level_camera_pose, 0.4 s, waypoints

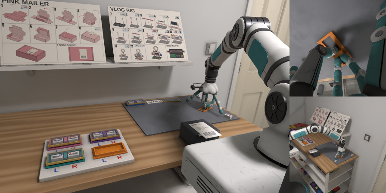R 383 426 1053, 0 100 0, 71 0 70, 11, tips 0 -13 146, 109 -35 133, 8 12 147, -8 12 146, -109 -36 132. Base. Camera 453, 1 34 94, 100 -4 0
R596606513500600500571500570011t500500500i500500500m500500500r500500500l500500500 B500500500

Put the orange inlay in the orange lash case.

R594599512500600500571500570000t500504499i494502504m499496498r500498499l506502505
